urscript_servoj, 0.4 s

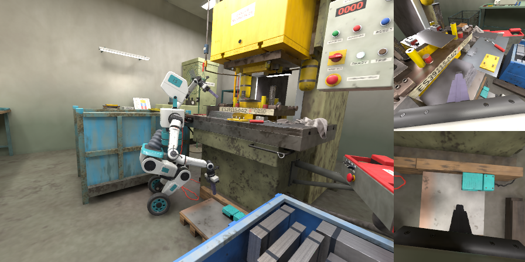R joints -16 35 4 91 -141 64 -22, 353 -440 179, 24 3 -97, 30 -95 4, 0. L joints 143 11 -84 77 102 -77 -132, 469 -84 978, 69 -38 -61, -49 -87 0, 0. Torso joints 59. Base. Camera -150 -1609 890, 27 95 -16, 96 -26 4
servoj([-0.2710, 0.6131, 0.0766, 1.5845, -2.4609, 1.1129, -0.3865]) # right
rq_move(255) # right
servoj([2.5005, 0.1916, -1.4627, 1.3493, 1.7800, -1.3460, -2.3084]) # left
rq_move(255) # left
set_torso([0.059])
set_base([0.000, 0.000, 0.0000])

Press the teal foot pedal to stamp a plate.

servoj([-0.2784, 0.6225, 0.0845, 1.6106, -2.4562, 1.1311, -0.3747]) # right
servoj([2.5109, 0.1808, -1.4611, 1.3128, 1.7927, -1.3565, -2.3315]) # left
set_torso([0.031])
set_base([0.000, 0.000, 0.0001])
